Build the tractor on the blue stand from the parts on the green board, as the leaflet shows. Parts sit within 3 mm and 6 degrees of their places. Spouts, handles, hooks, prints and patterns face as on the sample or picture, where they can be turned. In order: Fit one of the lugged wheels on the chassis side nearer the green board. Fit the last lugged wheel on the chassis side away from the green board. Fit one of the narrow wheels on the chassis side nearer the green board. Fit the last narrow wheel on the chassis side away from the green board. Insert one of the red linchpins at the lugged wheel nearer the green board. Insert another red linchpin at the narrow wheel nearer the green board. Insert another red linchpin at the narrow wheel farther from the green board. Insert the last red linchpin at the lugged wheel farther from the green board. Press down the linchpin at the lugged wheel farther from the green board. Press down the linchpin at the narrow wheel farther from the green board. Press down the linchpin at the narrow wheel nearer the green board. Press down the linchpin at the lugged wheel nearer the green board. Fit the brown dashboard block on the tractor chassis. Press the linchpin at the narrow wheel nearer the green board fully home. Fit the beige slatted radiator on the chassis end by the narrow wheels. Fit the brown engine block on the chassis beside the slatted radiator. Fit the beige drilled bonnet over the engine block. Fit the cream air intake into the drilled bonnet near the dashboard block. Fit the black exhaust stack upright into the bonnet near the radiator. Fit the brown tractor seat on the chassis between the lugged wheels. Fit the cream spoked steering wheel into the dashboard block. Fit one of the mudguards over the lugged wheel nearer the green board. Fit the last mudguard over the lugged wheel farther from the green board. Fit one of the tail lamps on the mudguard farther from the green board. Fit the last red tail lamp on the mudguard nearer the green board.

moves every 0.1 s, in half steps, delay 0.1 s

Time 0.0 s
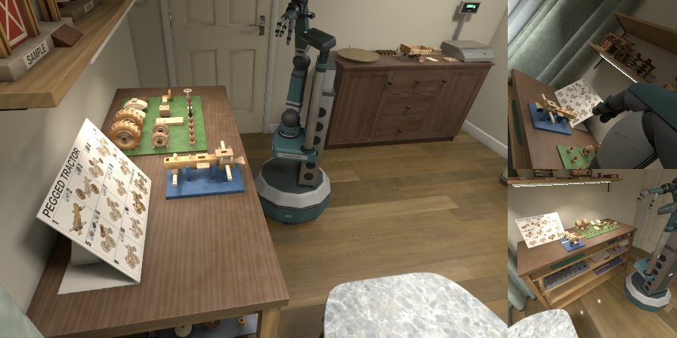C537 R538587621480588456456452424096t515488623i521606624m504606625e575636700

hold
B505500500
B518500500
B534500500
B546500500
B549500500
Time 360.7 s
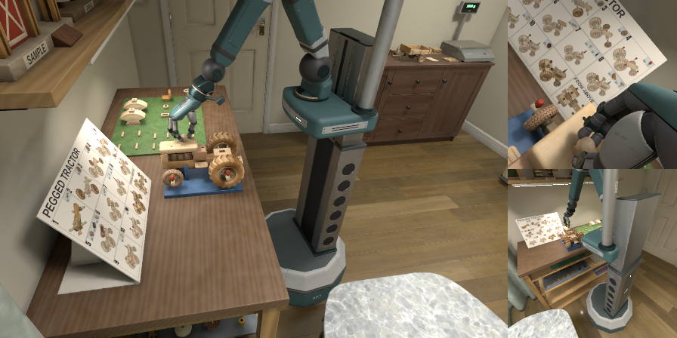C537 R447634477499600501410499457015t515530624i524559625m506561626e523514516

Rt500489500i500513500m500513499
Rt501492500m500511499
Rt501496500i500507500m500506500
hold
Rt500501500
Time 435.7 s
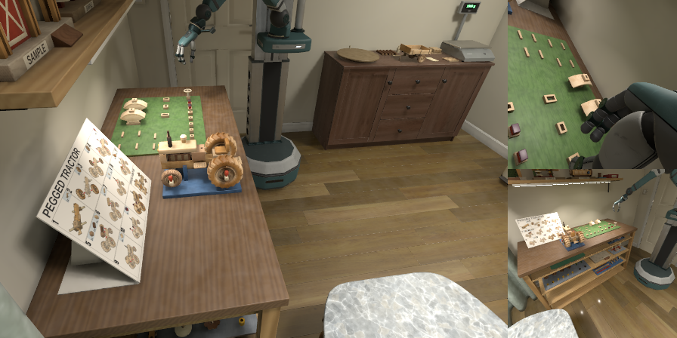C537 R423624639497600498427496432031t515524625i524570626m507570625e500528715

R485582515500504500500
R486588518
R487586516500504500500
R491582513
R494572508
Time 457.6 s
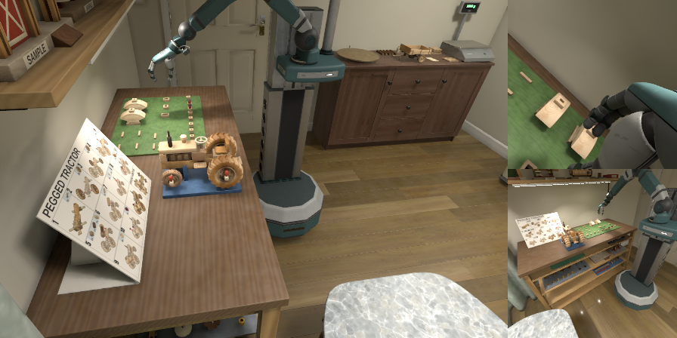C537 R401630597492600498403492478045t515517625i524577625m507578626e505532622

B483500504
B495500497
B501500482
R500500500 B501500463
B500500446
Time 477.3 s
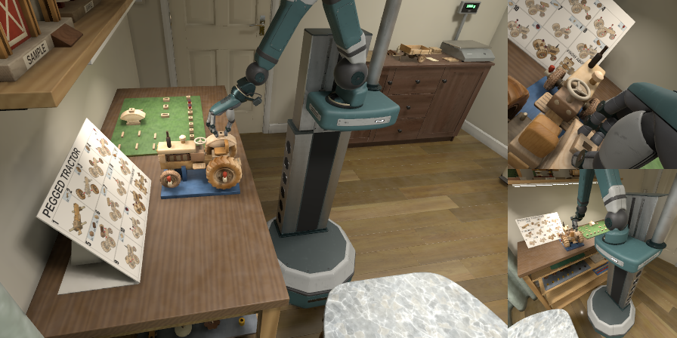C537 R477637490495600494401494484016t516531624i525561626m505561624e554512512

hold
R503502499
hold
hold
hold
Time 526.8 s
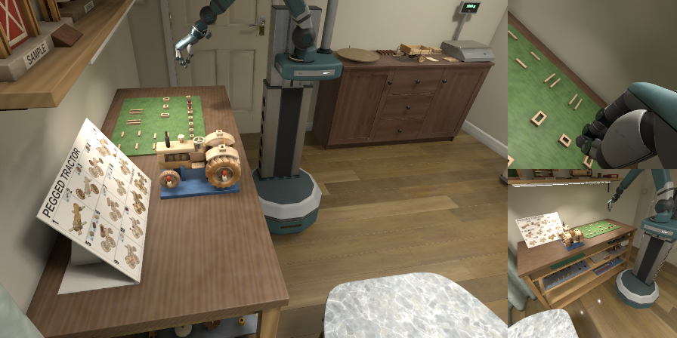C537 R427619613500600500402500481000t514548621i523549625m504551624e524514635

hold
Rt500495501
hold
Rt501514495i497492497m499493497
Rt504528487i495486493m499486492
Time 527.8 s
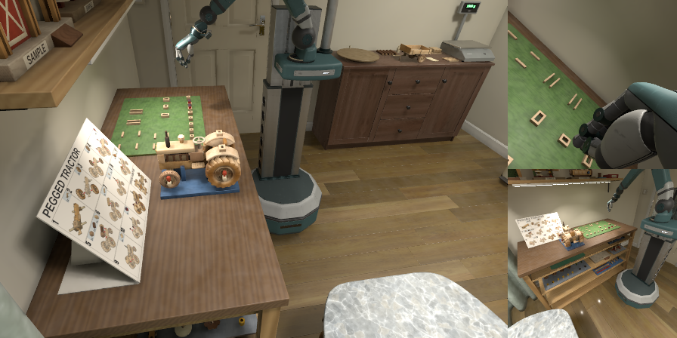C537 R427619613500600500402500481000t516548620i526546624m507551624e524514636

Rt500490502i501515504m499494491
Rt499466506i501537505m500490474
Rt499452505i495550500m501493460
Rt498453501i494540497m501502463
Rt501468497i494523495m500505479
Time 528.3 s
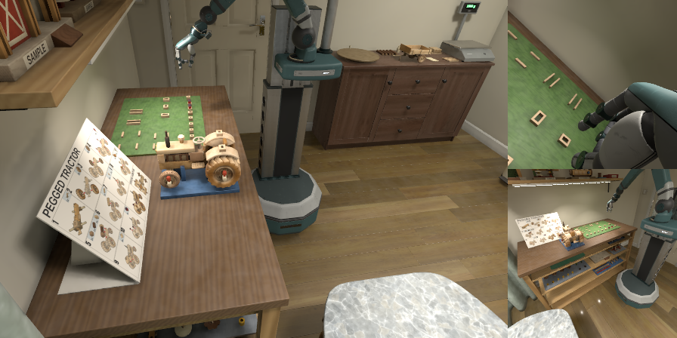C537 R427619613500600500402500481025t514520625i526581629m505541598e524514636

Rt501484498i495513496m500502492
Rt502493498i495507497m500500497
Rt501496499
Rt500498500m501499499
Rt499500500
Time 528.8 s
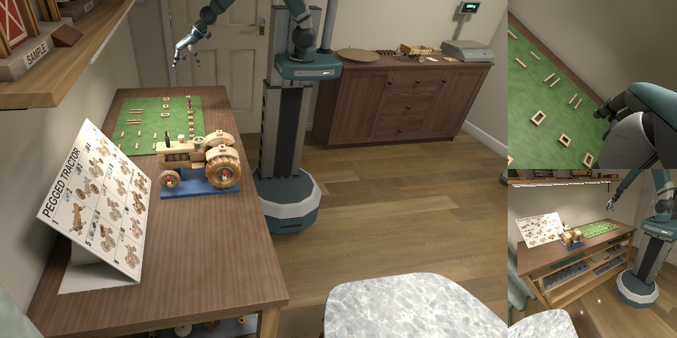C537 R427619613500600500402500481070t516488623i517603625m505545575e524514636

R500508500t499516502i499492501
R499530502t500518502i499489501m500500499
R501554503t500516501i499491500m500499499
R501570503t500512500
R500576504t500512500i500495499
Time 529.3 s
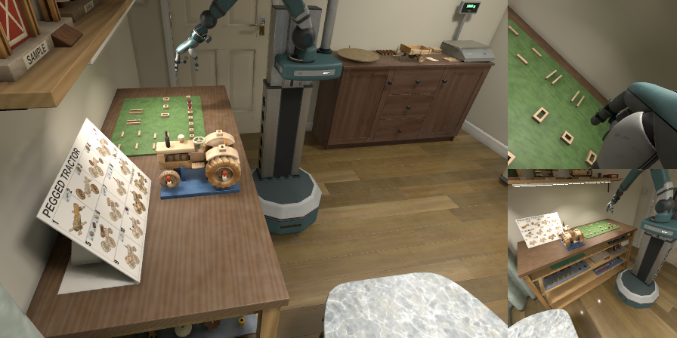C537 R427625613500600500402500481049t515503625i515590627m506544575e521516635

R500580504t500513500i500491499
R501580503t500511500i500490500
R501580503t500509500i500489500
R500578504t500508500i500488500
R500578504t500501500i500489500
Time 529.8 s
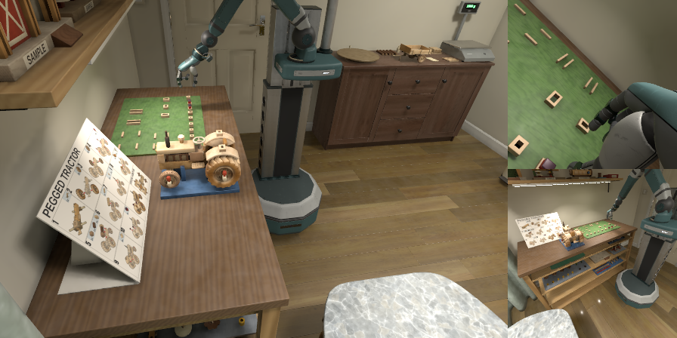C537 R427646614500600500402500481026t515520625i515579626m506543574e509525633

R500574504t500502500i500494500
R499558502t500505499i500494499
R500540500t500501500i500499500
R500520500t500506499i500493499
Rt500499500i499501500
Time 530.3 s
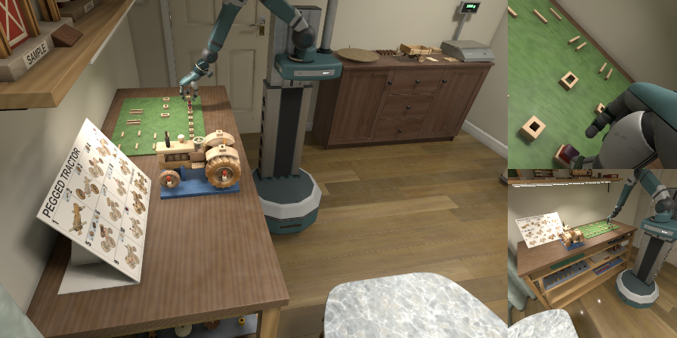C537 R427662615500600501402500481014t515526624i516568625m506543574e500535632

hold
R502500501500500500500i500503500
R500500500i500501500
hold
R500512500
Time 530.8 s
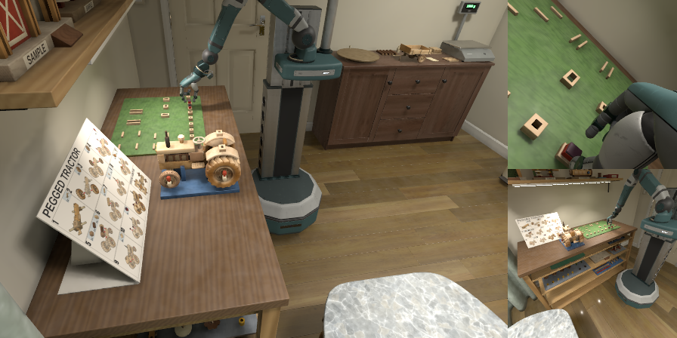C537 R427663615500600501402500481015t515525624i515568625m506543574e499535631

R502528501502498501500
R500534500
R500530500
R500518500
hold
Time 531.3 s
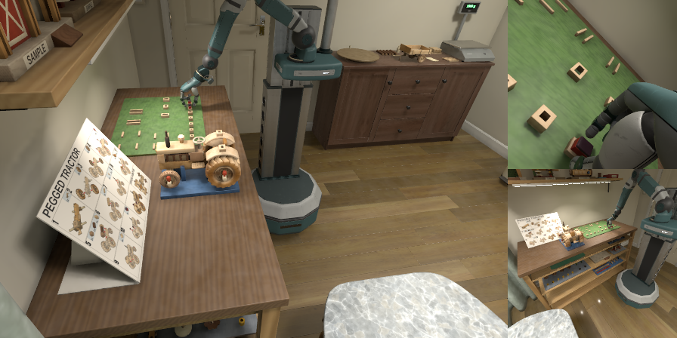C537 R427670615500600501402500481015t515525624i515568625m506543574e496539631

hold
R500500500t500502500i500498500
Rt500505500i500496500
Ri500496500
Rt500504500i500496500
Rt500504500i500496500
Ri500495500
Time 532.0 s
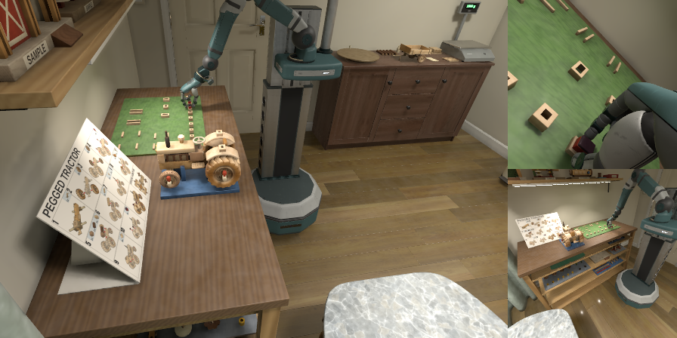C537 R427670615500600501402500481009t515530624i515564625m506543574e496540631

Rt500503500i500495500
Rt500504500i500495500
Ri501495500
Ri501496499
Rt501509497i502490496m500500497
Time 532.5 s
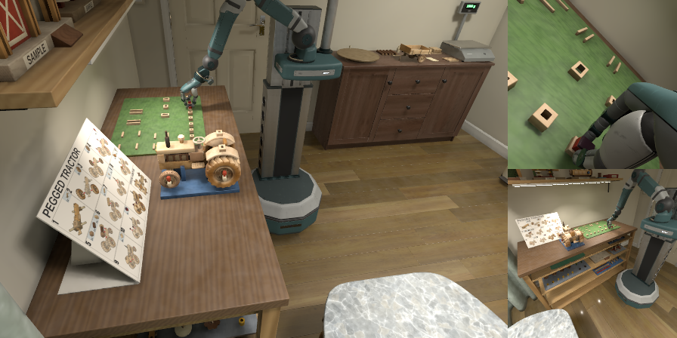C537 R427670615500600501402500481003t515533625i516559626m506543574e496540631

Rt501515495i502485494
Rm500500497
Rt502516495i503484495m500500497
Rt502515495i503485494m500500497
R500488500m500500497
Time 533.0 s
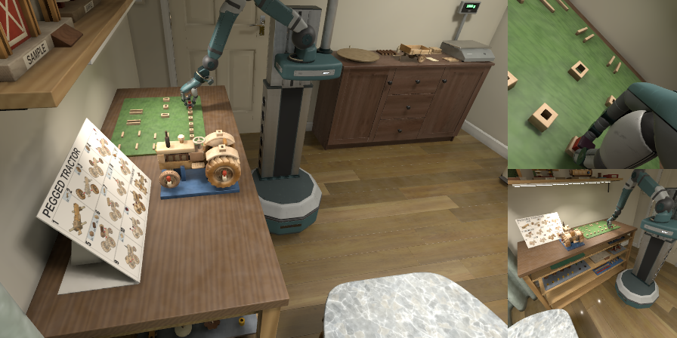C537 R427670615500600501402500481001t515534624i516558625m506544571e496540631

R502472501
R507450504m500500497
R514432507
R528420515503500499500
R545410521504498500500m500500497
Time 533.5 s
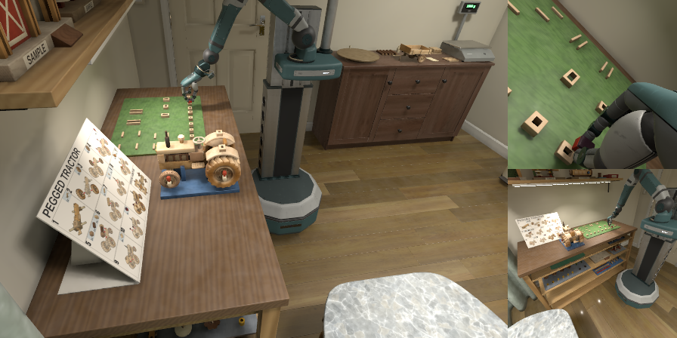C537 R428661615499600501402500481001t515535624i517558625m506544566e501533632

R556408527
R558408531504498502500
R557410530504498500500m500501499
R555414529504498500500
R548428525
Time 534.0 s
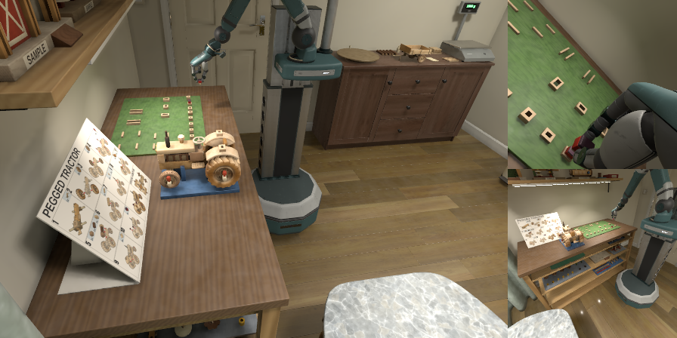C537 R441637622498600505402499479001t515534624i517557625m506544563e523515637

R537446520503500499500
R520468513
hold
hold
Rt503516495
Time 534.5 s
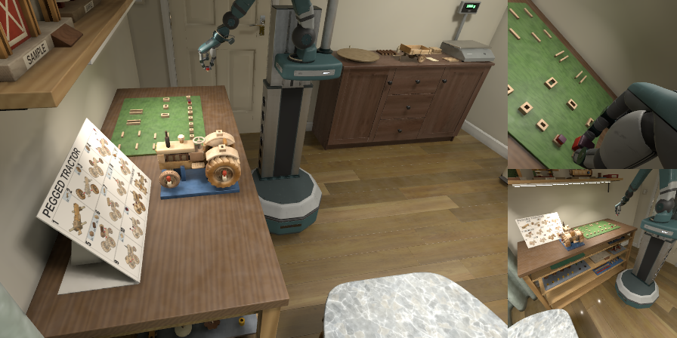C537 R449625627498600507402499479002t515534624i517557625m506545563e538508640

R500500500
B502500500
B507500500
B514500500
B520500500
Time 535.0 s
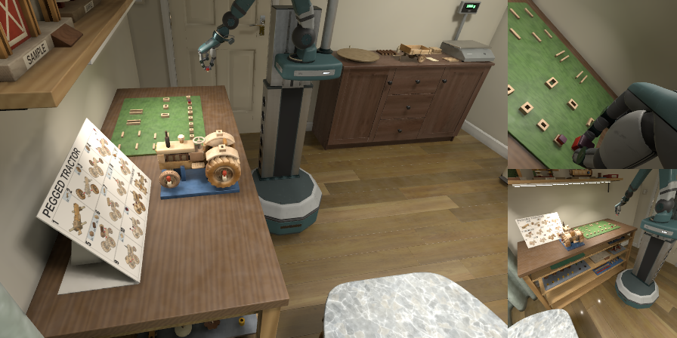C537 R449625626498600507402500479002t516534624i517557625m506545563e538508639

B527500500
B533500500
B539500500
B544500500
B549500499
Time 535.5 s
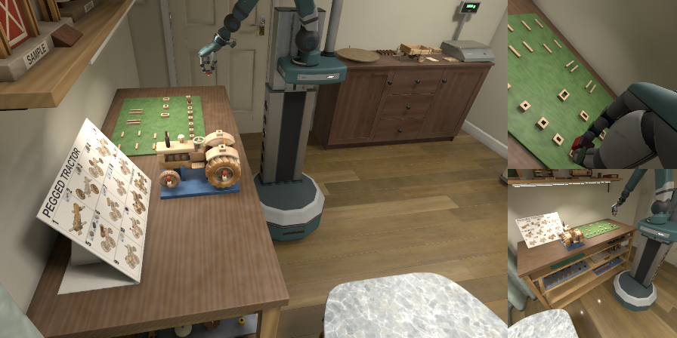C537 R452625611498600507402500479002t516534624i517557625m506545563e541508624

B554500499
B558500500
B563500500
B567500500
B570500499
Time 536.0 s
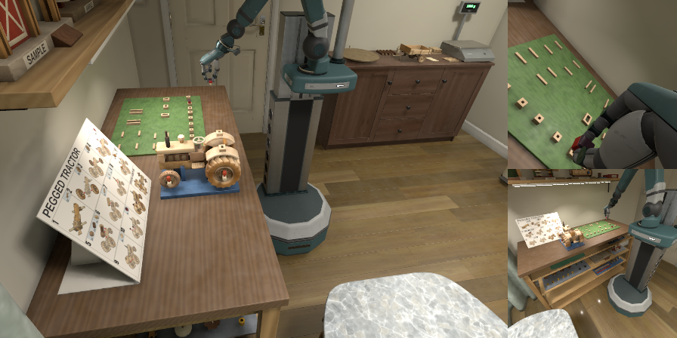C537 R458625583498600507402500479002t516534624i517557625m506545563e546508596

B572500500
B574500500
B575500500
B576500499
B575500499
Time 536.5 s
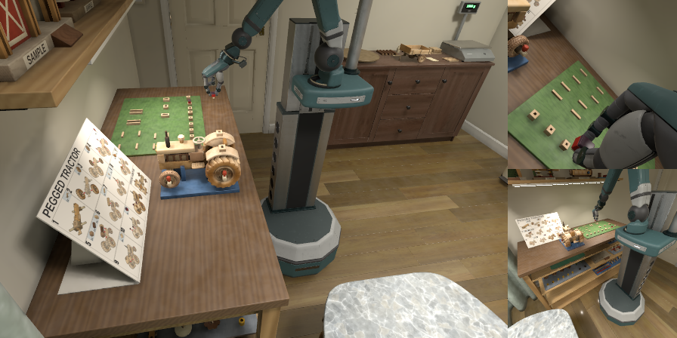C537 R465625545498600507402500479002t516534624i517557625m506545563e553508558

B575500500
B575500500
B573500500
Rt503516494i501486495 B571500499
B568500500
